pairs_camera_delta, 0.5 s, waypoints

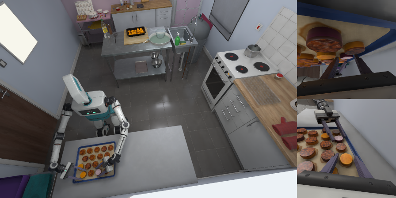R -621 712 1145, 84 46 30, -25 81 -53, 64. L -478 690 1150, -72 65 24, 47 72 -51, 64. Base. Camera 2138, -5 -55 -83

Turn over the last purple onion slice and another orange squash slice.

R: position x=+1 y=+1 z=+1 grip=-16 | L: position x=+0 y=+0 z=+1 rotation rx=+0.0 ry=+0.0 rz=-0.1 grip=-16 | base forward=+0 left=+0 turn_left=+0.0
